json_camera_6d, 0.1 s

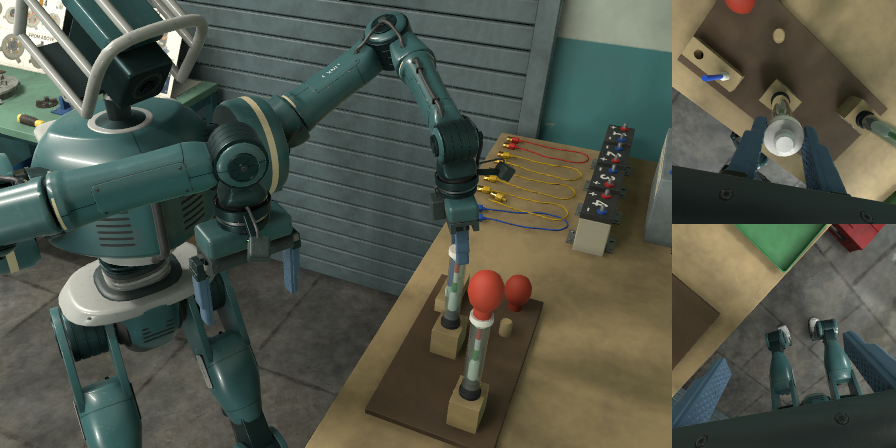R -112 96 876, 0 84 55, -85 29 -45, 110. L 213 45 1152, 14 83 54, 4 54 -84, 34. Base. Camera 900, 0 -84 -55
{"right": {"position": [-0.112, 0.096, 0.876], "rotation": [0.533, 0.462, -0.709, -0.846, 0.290, -0.447], "gripper": 0.110}, "left": {"position": [0.213, 0.045, 1.152], "rotation": [0.990, -0.135, -0.040, 0.040, 0.543, -0.839], "gripper": 0.034}, "base": [0.000, 0.000, 0.000]}

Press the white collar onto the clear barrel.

{"right": {"position": [-0.110, 0.097, 0.876], "rotation": [0.533, 0.464, -0.708, -0.846, 0.289, -0.448], "gripper": 0.110}, "left": {"position": [0.214, 0.052, 1.157], "rotation": [0.992, -0.124, -0.034, 0.040, 0.552, -0.833], "gripper": 0.000}, "base": [0.000, 0.000, 0.000]}
